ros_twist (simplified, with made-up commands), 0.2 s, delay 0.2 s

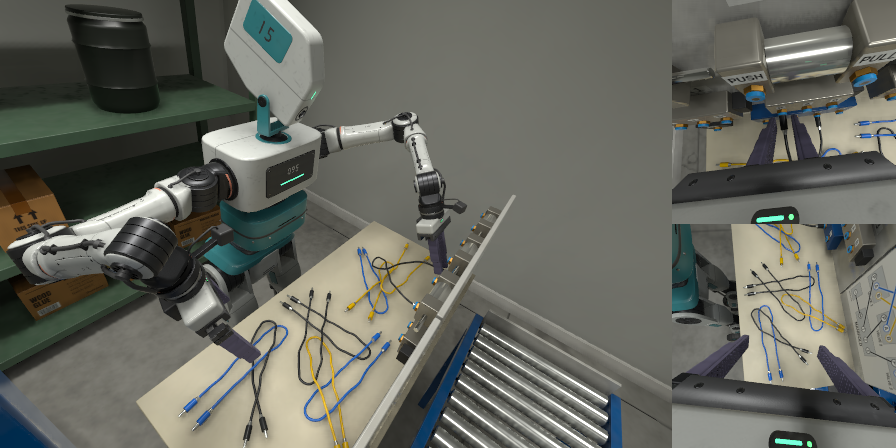R 374 -400 249, 12 38 -92, 96 -30 0, 128. L 613 150 168, 47 -1 -88, -4 -100 -1, 28. Base. Camera 672 -615 764, -40 70 -59, 81 58 14

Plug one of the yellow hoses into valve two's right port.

right_twist: {linear: {x: 0.000, y: 0.000, z: 0.000}, angular: {x: 0.00, y: 0.00, z: 0.00}}
right_gripper: {position: 0.128}
left_twist: {linear: {x: -0.076, y: 0.016, z: 0.102}, angular: {x: 0.00, y: 0.00, z: 0.07}}
left_gripper: {position: 0.028}
cmd_vel: {linear: {x: 0.000, y: 0.000}, angular: {z: 0.00}}
